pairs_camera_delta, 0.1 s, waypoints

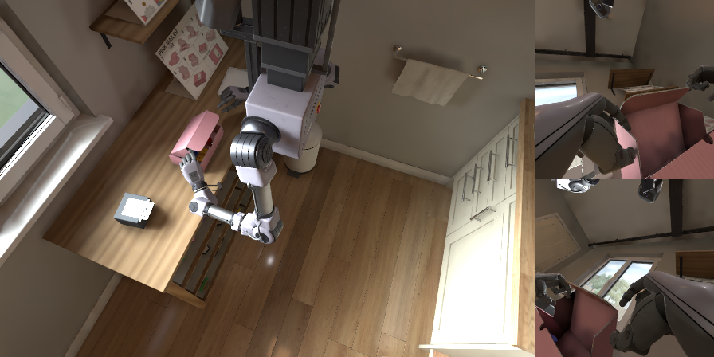R -210 -324 1447, -82 56 13, -29 -22 -93, 26, tips 15 18 125, 23 74 126, 5 44 74, -11 40 66, -27 37 59. L -336 -102 1374, -41 -66 63, 13 64 76, 13, tips 13 -28 123, 22 -67 125, 5 -43 68, -11 -40 61, -27 -38 55. Base. Camera 1286, -2 -47 -88

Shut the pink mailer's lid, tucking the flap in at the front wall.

R: position x=+5 y=-14 z=-15 rotation rx=-1.7 ry=+2.0 rz=-3.8 grip=-1 thumb thumb_x=+0 thumb_y=+0 thumb_z=+0 index index_x=+0 index_y=+0 index_z=+0 middle middle_x=+0 middle_y=+0 middle_z=+0 ring ring_x=+0 ring_y=+0 ring_z=+0 little little_x=+0 little_y=+0 little_z=+0 | L: position x=-1 y=+0 z=+1 rotation rx=+0.3 ry=+0.1 rz=-0.1 grip=-1 thumb thumb_x=+2 thumb_y=+0 thumb_z=+0 index index_x=+0 index_y=+1 index_z=+0 middle middle_x=+0 middle_y=+0 middle_z=-2 ring ring_x=+0 ring_y=+0 ring_z=-1 little little_x=+0 little_y=+0 little_z=-1 | base forward=+0 left=+0 turn_left=+0.0
